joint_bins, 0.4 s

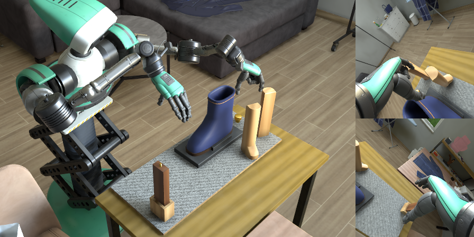R joints 123 27 -76 94 -105 97 -116, 544 -31 377, 0 0 -100, 100 0 0, 96, tips 15 -12 123, 21 106 124, 4 106 125, -13 107 122, -28 104 102. L joints 91 38 -47 80 33 -112 63, 640 322 293, -1 0 -100, -66 -75 1, 53, tips 15 -1 125, 15 -93 125, 6 -44 74, -10 -41 66, -21 -39 60. Torso joints 174. Camera 1219 -923 1239, -46 63 -63, 80 59 0

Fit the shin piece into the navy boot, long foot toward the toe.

128 128 128 128 128 128 128 255 128 128 128 128 128 128 128 128 128 128 128 128 128 128 128 135 100 117 84 106 131 152 139 128 128 128 128 128 128 128 128 128 128 128 128 128 128 128 128
